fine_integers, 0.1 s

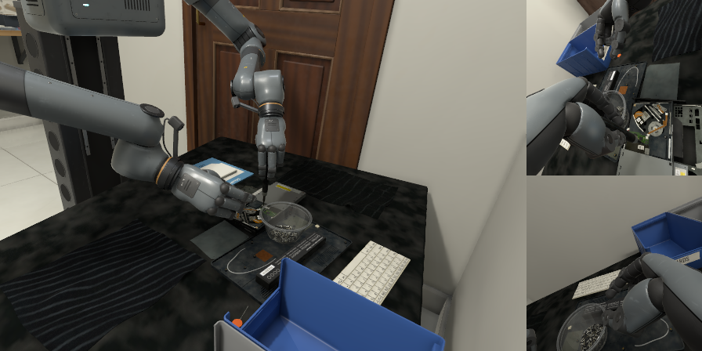R 542 -29 638, 30 81 -50, 94 -34 1, 8, tips 16 29 123, 25 64 125, 6 44 75, -13 40 67. L 485 127 621, 3 4 -100, -66 76 1, 8, tips 16 -34 123, 24 -58 124, 6 -59 124, -14 -43 56. Base. Camera 883 -468 960, -50 74 -44, 81 59 7
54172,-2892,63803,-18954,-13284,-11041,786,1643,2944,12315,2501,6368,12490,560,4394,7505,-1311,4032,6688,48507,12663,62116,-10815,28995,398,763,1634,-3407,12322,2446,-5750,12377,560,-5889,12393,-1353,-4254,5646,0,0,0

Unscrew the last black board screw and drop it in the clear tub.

54167,-2924,63788,-18936,-13296,-11038,783,1651,2938,12370,2497,6296,12490,560,4395,7516,-1319,4032,6699,48643,12502,62342,-5390,30607,-54,0,2192,-7002,10522,2296,-3899,11520,560,-3898,11209,-1340,-4239,5664,-2,7,-1
